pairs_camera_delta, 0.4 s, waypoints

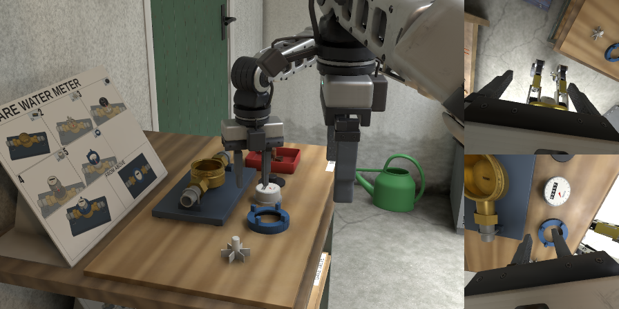R 39 49 1040, 1 93 38, 98 -8 16, 40. L 127 18 637, 1 93 37, 10 -37 92, 110. Base. Camera 526, -1 -93 -37

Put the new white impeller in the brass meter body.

R: position x=-30 y=+62 z=-118 rotation rx=-0.2 ry=-0.1 rz=+0.1 | L: position x=+0 y=+0 z=+0 | base forward=+0 left=+0 turn_left=+0.0
